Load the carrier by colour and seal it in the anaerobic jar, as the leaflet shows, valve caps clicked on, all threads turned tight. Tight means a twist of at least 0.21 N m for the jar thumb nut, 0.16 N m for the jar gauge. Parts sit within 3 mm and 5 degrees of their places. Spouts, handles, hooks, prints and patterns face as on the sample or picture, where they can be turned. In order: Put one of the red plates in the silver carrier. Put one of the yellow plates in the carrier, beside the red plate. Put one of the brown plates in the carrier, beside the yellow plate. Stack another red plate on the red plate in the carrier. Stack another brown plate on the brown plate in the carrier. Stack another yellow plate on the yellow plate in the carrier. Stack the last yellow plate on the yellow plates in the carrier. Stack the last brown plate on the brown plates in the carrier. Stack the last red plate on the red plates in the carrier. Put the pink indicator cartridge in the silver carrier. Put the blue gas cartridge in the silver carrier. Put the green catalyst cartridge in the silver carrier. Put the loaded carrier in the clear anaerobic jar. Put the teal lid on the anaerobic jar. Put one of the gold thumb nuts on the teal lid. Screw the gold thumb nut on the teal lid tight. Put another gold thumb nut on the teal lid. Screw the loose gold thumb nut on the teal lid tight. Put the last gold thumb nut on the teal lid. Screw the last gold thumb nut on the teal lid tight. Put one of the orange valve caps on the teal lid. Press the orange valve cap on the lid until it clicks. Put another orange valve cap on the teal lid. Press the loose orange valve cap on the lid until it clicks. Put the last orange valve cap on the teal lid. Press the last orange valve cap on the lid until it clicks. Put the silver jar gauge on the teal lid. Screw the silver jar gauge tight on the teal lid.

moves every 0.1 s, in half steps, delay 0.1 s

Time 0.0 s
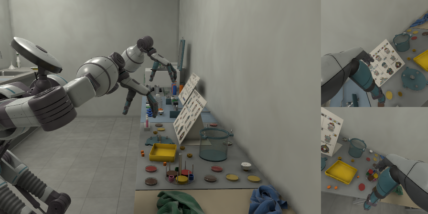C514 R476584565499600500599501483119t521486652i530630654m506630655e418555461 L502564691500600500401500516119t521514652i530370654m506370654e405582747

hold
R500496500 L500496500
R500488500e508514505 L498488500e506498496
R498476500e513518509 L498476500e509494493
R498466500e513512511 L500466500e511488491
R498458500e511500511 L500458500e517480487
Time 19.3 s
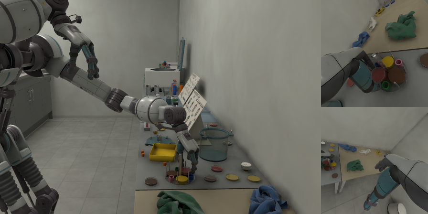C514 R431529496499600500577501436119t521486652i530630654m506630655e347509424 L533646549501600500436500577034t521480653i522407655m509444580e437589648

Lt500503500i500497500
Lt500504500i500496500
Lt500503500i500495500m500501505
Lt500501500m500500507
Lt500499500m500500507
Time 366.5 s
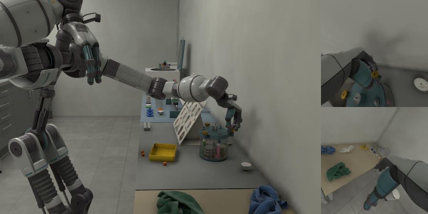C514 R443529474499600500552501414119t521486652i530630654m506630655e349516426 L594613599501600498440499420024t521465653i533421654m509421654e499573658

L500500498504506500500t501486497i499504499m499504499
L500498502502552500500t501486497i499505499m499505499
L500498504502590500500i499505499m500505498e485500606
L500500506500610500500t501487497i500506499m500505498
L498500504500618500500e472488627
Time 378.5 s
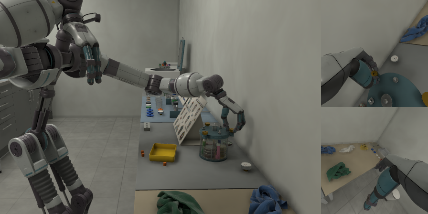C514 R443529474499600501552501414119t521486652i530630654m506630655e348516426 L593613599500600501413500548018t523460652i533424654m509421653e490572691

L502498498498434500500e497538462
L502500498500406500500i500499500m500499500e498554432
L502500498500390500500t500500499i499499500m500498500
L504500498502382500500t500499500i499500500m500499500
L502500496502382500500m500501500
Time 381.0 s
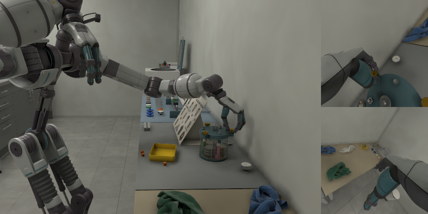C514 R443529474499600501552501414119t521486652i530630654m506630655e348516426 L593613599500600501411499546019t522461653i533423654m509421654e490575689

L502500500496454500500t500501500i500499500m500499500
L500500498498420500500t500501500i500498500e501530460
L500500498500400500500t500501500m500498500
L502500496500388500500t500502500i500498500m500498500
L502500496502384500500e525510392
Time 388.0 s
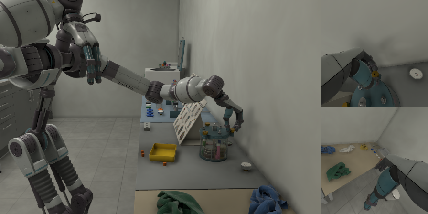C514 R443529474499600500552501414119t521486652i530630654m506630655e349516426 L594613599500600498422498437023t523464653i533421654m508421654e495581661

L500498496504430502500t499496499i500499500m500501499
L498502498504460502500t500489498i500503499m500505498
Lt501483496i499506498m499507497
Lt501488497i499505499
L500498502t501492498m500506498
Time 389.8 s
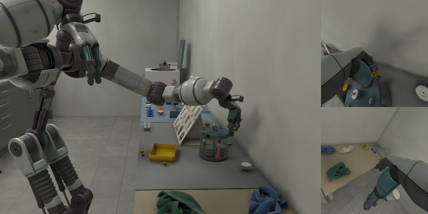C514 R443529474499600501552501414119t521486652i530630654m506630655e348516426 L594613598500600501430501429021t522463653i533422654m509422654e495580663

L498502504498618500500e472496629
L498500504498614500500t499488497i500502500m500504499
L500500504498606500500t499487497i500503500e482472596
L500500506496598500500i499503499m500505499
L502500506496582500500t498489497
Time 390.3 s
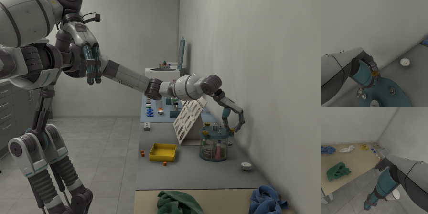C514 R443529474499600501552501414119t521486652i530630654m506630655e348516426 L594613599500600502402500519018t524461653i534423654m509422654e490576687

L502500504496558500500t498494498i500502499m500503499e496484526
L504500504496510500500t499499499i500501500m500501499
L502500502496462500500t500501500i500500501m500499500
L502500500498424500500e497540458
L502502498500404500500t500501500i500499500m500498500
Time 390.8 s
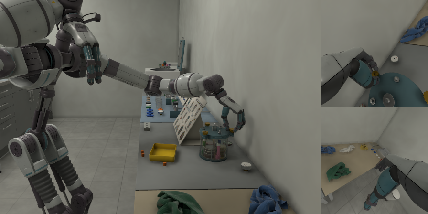C514 R443529474499600500552501414119t521486652i530630654m506630655e348516426 L594613599500600500405500532021t524463653i534422655m509422654e490577687

L502504496500390500500m500498500
L502500496502384500500i500500499m500499500
L502500494502382500500t501499500i500499500m500499500
L502500494504386502500t499499500i500501501m500500501e529490367
L502500494504404502500t499497499i500499500
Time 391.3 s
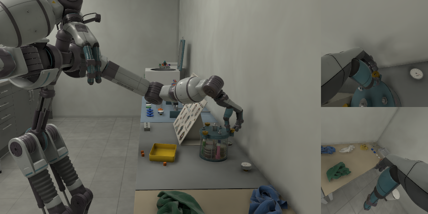C514 R443529474499600500552501414119t521486652i530630654m506630655e349516426 L594613599500600498421499439025t522466654i534421654m509420654e494582661

L502498498504430502500t500492498i499502499m500502499
L500500500504480500500t500487497i499504498m500504498
L498500500504528500500t501485496i499506498m500506497
L498500502502574500500e487508587
L498500504500602500500m500506498
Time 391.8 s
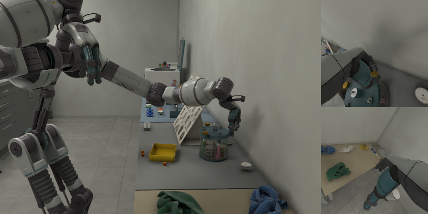C514 R443529474499600501552501414119t521486652i530630654m506630655e348516426 L594613598500600500438500422018t522461652i533424653m509421654e495581658

L498500506500616500500
L498500506500618500500e474494623
L500500506498612500500
L500500504496606500500t498488496e485472589
L500500506496592500500t497488497
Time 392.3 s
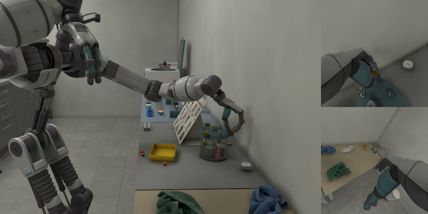C514 R443529474499600501552501414119t521486652i530630654m506630655e348516426 L594613598500600501400499508018t524461652i533424653m509422654e490579685

L502498506496576500500e497472542
Lt499494499i500502500m500503499
L502500504498492498500t500500499i500501500m500501500
L502500502498446500500t500501500i500500499m500499500e496522480
L502500500498418500500i500499500
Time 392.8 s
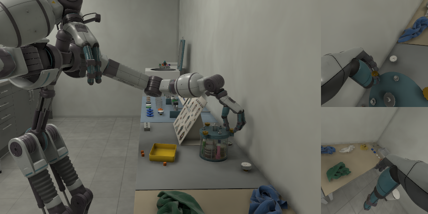C514 R443529474499600501552501414119t521486652i530630654m506630655e348516426 L594613599500600500408500539020t524462653i534423654m509421654e489577688

L502500498500402500500t500501500m500499500
L502500498502392500500i500499500m500498500
L502500496502384500500t501498500i499501500m500500499
L502500494502382500500t501497499e528500371
L502500494504390500500t499500500i500499501m500501501
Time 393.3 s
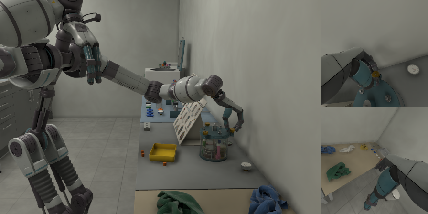C514 R443529474499600500552501414119t521486652i530630654m506630655e348516426 L594613600500600498413499450024t523465653i533422654m509420653e493582666

L502498496504410502500t498498500i501497501m500499501
L500502496504444502500t499492499i500501500m499501500
L500500498504496502500t501486497i499504499m499504498
L498500502504544500500t501485496i499506498m499505498e496504552
L498500504502584500500t501486496i500506498m500506498
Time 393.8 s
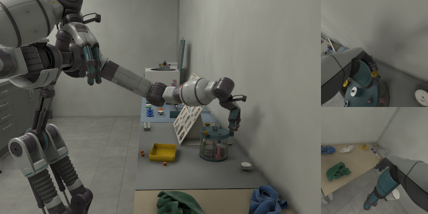C514 R443529473499600501552501414119t521486652i530630654m506630655e348515426 L594613598500600499448499415020t521462653i533422654m509421654e496580651

L498500506500608500500i500505499
L498500506500618500500e475498631
L498500506498616500500
L500500506498610500500t499487497i499503499e480478600
L500500506498602500500t498488497e487468581
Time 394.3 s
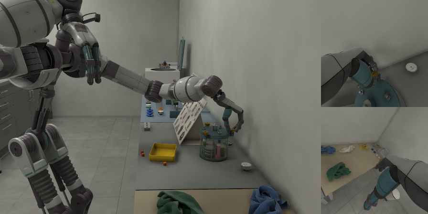C514 R443529474499600501552501414119t521486652i530630654m506630655e348516426 L594613598500600501401500486018t523461653i534423654m509422653e491580678

L502498506496588500500t498489497m500504499
L502500506496570500500t498491497i499503499
L504500504496526500500t499496499i500502499m500502499
L504500504498476500500t500501500i500501500m500500499
L502500502498436500500i500499500m500499500
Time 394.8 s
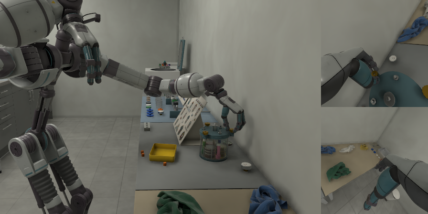C514 R443529474499600501552501414119t521486652i530630654m506630655e348516426 L593613599500600501412500548019t523461653i533423654m509421654e490575689

L502500500500412500500m500499500
L502500498500398500500t500501500i500499500m500499500
L502500496502390500500t500502500i500498500m500497500
L502500494502384500500t501500500i500499500m500499500
L502498494504382500500i499500500m500501500
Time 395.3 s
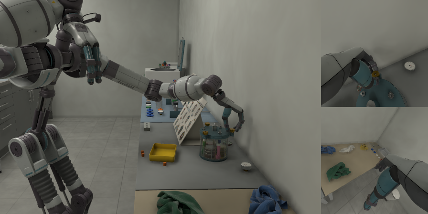C514 R443529474499600500552501414119t521486652i530630654m506630655e348516426 L594613600499600498407499464026t522466653i534420654m509419654e493581671

L502498494504394500500t499499500i500502501m500502501
L500500496504418502500t499497499i500499500m500499500
Lt499493499i500501500m500500499
L498500500504510500500t501487497i499503498m500503498e503494512
L500500500502558500500t501485496i499506498m500505498
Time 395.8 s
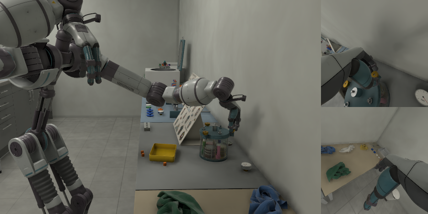C514 R443529473499600501552501414119t521486652i530630654m506630655e348516426 L594613599500600499450499414023t522463653i533421654m509420653e496580652

L500500504502594500500m500504499
L498500504500612500500t500487496m500504499e476506628
L498500506500618500500
L500500506498616500500
L502500504498608500500e482474596
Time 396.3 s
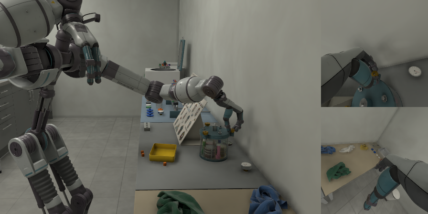C514 R443529474499600501552501414119t521486652i530630654m506630655e348516426 L594613599500600502402500482018t524461652i533423653m509422653e491580679

L502500504496598500500
L502498504496584500500e494470551
L502498504496560500500t498492498i500503500
L504498502496510500500t499498500i500501500m500501500
L502500500498464500500t500501500i500500499m500499500
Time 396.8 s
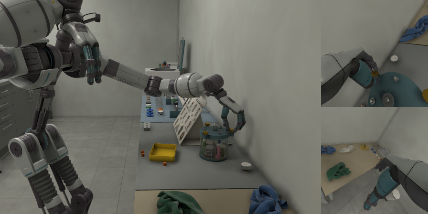C514 R443529474499600501552501414119t521486652i530630654m506630655e348516426 L594613599500600501413500549018t524461652i533422654m509422653e490575690

L502500500498428500500i499499500e499528466
L502500500500408500500t500500499m500499500
L502502498500394500500t500501500i500499500m500498500
L502500494502386500500t501498500i500501500m500501500
L502500494502384500500e530504379
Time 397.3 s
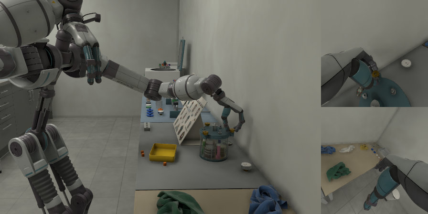C514 R443529474499600500552501414119t521486652i530630654m506630655e348516426 L594613600499600498403499478024t523464653i533420654m509420653e492581675

L502498494504384500500t498501500i500498501m500498501
L502498496504402500500i501501500m500501501
L502500496504426502500t500495499i501500500m500500501
L500500498504456502500t501489498i500504499m500503499
Lt501484496i499505498m500505498
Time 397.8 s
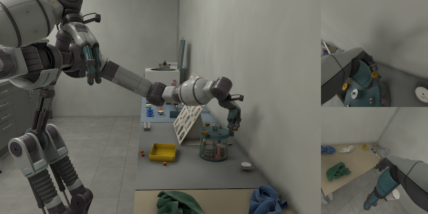C514 R443529474499600500552501414119t521486652i530630654m506630655e348516426 L594613599500600499452499412023t522464653i534421654m509421654e496579649

hold
Li499504499m499507498
Lt501488497
L500500502500518500500e500498526
L500500500500544500500
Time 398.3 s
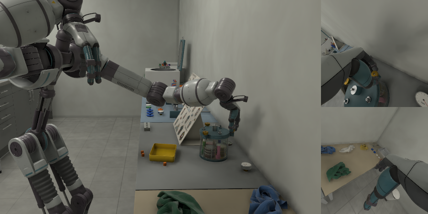C514 R443529474499600501552501414119t521486652i530630654m506630655e348516426 L594613598500600500454500411018t522461652i533423653m508421654e497579650

L500500502500574500500i500504499
L498500502500600500500e480510618
L498500502498614500500t500489497
L498500502498618502500m500505498
L498500502498614500500t499490497i499503499e476488604
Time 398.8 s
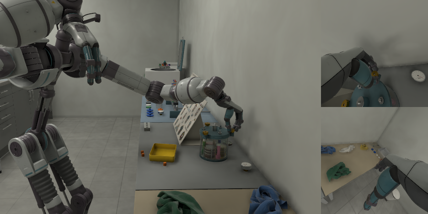C514 R443529474499600501552501415119t521486652i530630654m506630655e348516426 L594613599500600501405500468018t523461653i534424653m508422654e492580676

L500500502496606500500e485470591
L500500502496594500500t499491498i499502500
L500500502496578500500
L502500502496546500500t499495499i500502500m500503499
L502500500496496500500t500499500i500501500m500501500e498496506
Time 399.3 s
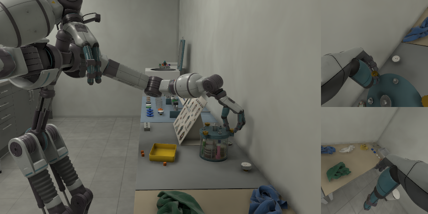C514 R443529474499600501552501414119t521486652i530630654m506630655e348516426 L593613599500600501411499546018t523461653i533423654m508422654e490575690

L502500500498450500500t500501500i500500499m500499500e499516484
L500500498500420500500i500499500
L500502496500404500500i500499500m500499500
L502498496500392500500t500501500i500499500m500498500
L502500496502386500500m500499500
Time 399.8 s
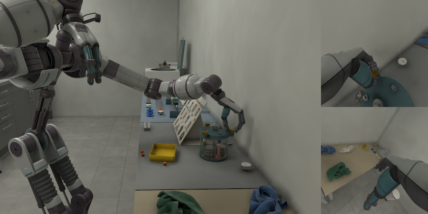C514 R443529474499600500552501414119t521486652i530630654m506630655e349516426 L594613599499600499400499492022t522463653i534421654m508420654e491580679

L502500496502382500500t501499499e528502373
L502500496504386500500t499500500i500500501m501502500
L502498496504408500500t499497500i500499501m501501500
L500500496504440502500t500491498i500502500m500503499
L500500498504490502500t501485496i499505498m500506498
